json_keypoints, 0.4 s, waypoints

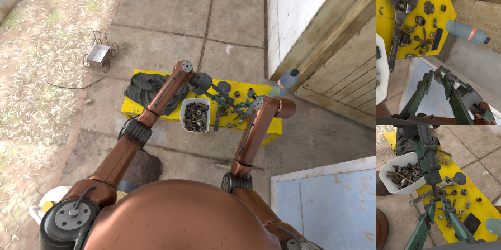R 687 -186 613, 37 37 -85, 91 -35 24, 20. L 710 -115 631, -22 -87 -43, 15 -47 87, 31. Camera 249 8 1421, 36 5 -93, 15 -99 0
{"right": {"points": [642.7, -230.9, 715.3, 668.9, -179.4, 608.2, 704.9, -193.4, 617.7]}, "left": {"points": [737.0, -10.6, 683.0, 713.9, -127.5, 653.4, 706.4, -103.3, 608.6]}}

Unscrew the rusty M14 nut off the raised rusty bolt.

{"right": {"points": [642.6, -231.1, 715.5, 677.6, -182.9, 610.9, 696.0, -190.0, 615.7]}, "left": {"points": [736.5, -10.5, 682.2, 712.1, -124.1, 646.9, 707.3, -106.7, 614.1]}}
